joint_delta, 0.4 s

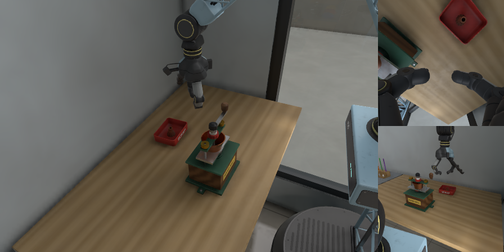R joints -5 26 -7 106 4 47 50, 689 -12 201, 1 0 -100, 57 -82 1, 36, tips 0 -31 158, 30 124 157, 0 28 160, -30 122 159. Torso joints 481. Camera 366 763 767, 32 -70 -63, -93 -37 -6

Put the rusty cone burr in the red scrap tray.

R498482498515497509501499t500501500i500500501m500500500r500504497
